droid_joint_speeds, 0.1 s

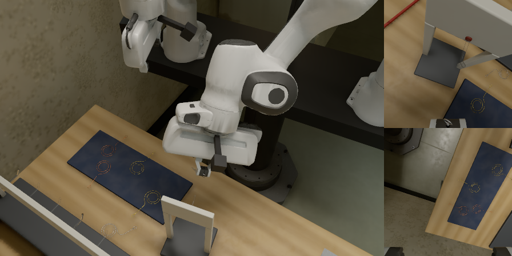R joints -5 -20 20 133 10 64 87, 494 -216 331, 3 5 -100, 97 23 4, 80. L joints 48 23 -16 112 -38 21 -84, 643 -13 188, 56 1 -83, 39 -88 25, 1. Camera 1012 137 851, -55 -27 -79, -43 90 -1

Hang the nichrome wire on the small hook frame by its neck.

[0.00, -0.01, -0.01, 0.01, 0.00, 0.00, -0.01, 0.00, 0.05, 0.14, -0.09, -0.24, -0.46, 0.17, -0.40, 0.94]
